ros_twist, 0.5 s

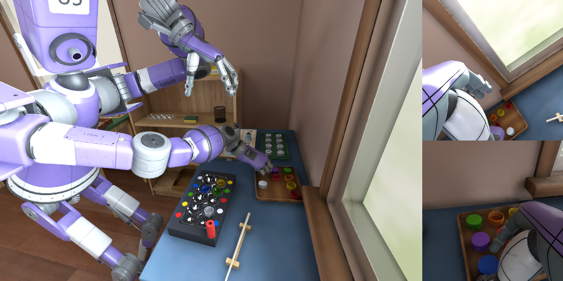R 630 226 25, 25 44 -87, 87 -49 0, 22, tips 15 21 125, 15 72 125, 7 44 74, -10 40 66. L 483 46 380, 0 0 -100, -100 0 0, 96, tips 15 12 123, 21 -106 124, 4 -106 125, -13 -107 122. Base. Camera 620 -419 492, -26 85 -46, 96 25 -8

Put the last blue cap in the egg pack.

right_twist: {linear: {x: 0.001, y: 0.000, z: -0.004}, angular: {x: 0.00, y: 0.00, z: 0.00}}
right_gripper: {position: 0.022}
right_thumb: {thumb_x: 0.000, thumb_y: 0.000, thumb_z: 0.000}
right_index: {index_x: 0.000, index_y: 0.000, index_z: 0.000}
right_middle: {middle_x: 0.000, middle_y: 0.000, middle_z: 0.000}
right_ring: {ring_x: 0.000, ring_y: 0.000, ring_z: 0.000}
left_twist: {linear: {x: 0.000, y: 0.000, z: 0.000}, angular: {x: 0.00, y: 0.00, z: 0.00}}
left_gripper: {position: 0.090}
left_thumb: {thumb_x: 0.000, thumb_y: 0.000, thumb_z: 0.000}
left_index: {index_x: -0.006, index_y: 0.000, index_z: 0.000}
left_middle: {middle_x: 0.000, middle_y: 0.068, middle_z: -0.014}
left_ring: {ring_x: 0.000, ring_y: 0.048, ring_z: -0.002}
cmd_vel: {linear: {x: 0.000, y: 0.000}, angular: {z: 0.000}}
